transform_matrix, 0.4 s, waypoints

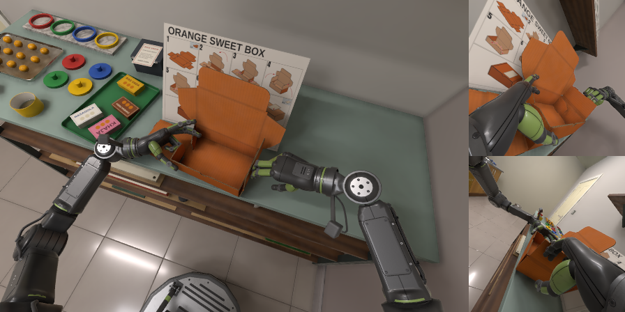R 539 23 974, -2 42 -91, -7 90 42, 51, tips 15 13 124, 24 80 125, 6 78 125, -10 40 66, -21 39 59. L 513 275 929, 1 -99 -12, -98 2 -22, 96, tips 7 3 123, 27 -143 97, -1 -120 125, -10 -37 59, -21 -38 54. Base. Camera 299 24 1510, 43 18 -89, 49 -87 6
right matrix: -0.997 -0.071 -0.025 0.539 -0.075 0.903 0.424 0.023 -0.008 0.424 -0.905 0.974; gripper: 0.051; thumb: 0.015 0.013 0.124; index: 0.024 0.080 0.125; middle: 0.006 0.078 0.125; ring: -0.010 0.040 0.066; little: -0.021 0.039 0.059
left matrix: -0.218 -0.976 0.010 0.513 -0.118 0.016 -0.993 0.275 0.969 -0.217 -0.119 0.929; gripper: 0.096; thumb: 0.007 0.003 0.123; index: 0.027 -0.143 0.097; middle: -0.001 -0.120 0.125; ring: -0.010 -0.037 0.059; little: -0.021 -0.038 0.054
base: 0.000 0.000 0.000

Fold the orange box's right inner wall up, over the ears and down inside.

right matrix: -0.997 -0.071 -0.024 0.540 -0.074 0.903 0.424 0.047 -0.008 0.425 -0.905 0.976; gripper: 0.052; index: 0.024 0.081 0.125; middle: 0.005 0.081 0.126
left matrix: -0.210 -0.978 0.008 0.513 -0.118 0.017 -0.993 0.275 0.971 -0.209 -0.119 0.928; thumb: 0.006 0.002 0.123; middle: -0.003 -0.119 0.125; ring: -0.010 -0.037 0.058; little: -0.021 -0.038 0.055
base: 0.000 0.000 0.001
